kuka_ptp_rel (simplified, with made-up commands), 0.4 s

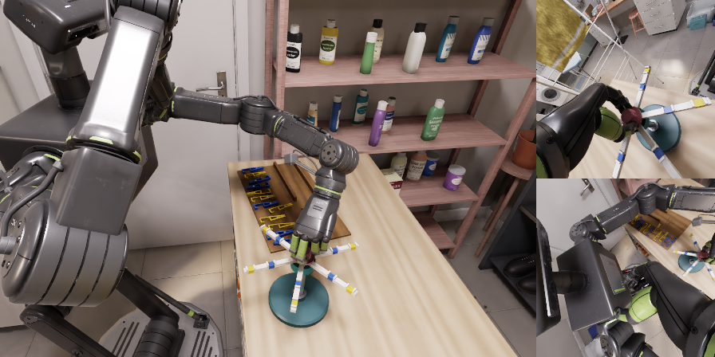R joints 114 38 -56 107 -25 99 -111, 172 -92 528, -82 1 -57, 42 68 -60, 49, tips 15 15 124, 21 79 125, 4 79 125, -12 80 122, -27 82 110. L joints 83 6 -79 57 112 -77 -65, 511 -71 184, 1 -1 -100, 37 93 0, 26, tips 17 -26 124, 24 -67 125, 6 -66 125, -10 -43 56, -22 -42 51. Torso joints 463. Base. Camera 488 -596 759, -9 80 -59, 99 13 2

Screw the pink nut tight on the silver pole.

R: PTP_REL {A1 0.07, A2 0.01, A3 0.03, A4 0.05, A5 0.06, A6 -0.04, A7 0.07}
R: GRIP(49.6)
L: PTP_REL {A1 2.92, A2 -11.68, A3 -2.94, A4 -22.26, A5 5.57, A6 -15.54, A7 -27.34}
L: GRIP(10.0)
L: SET_thumb({thumb_x -1.5, thumb_y 0.0, thumb_z -0.9})
L: SET_middle({middle_x 0.1, middle_y -1.2, middle_z 0.3})
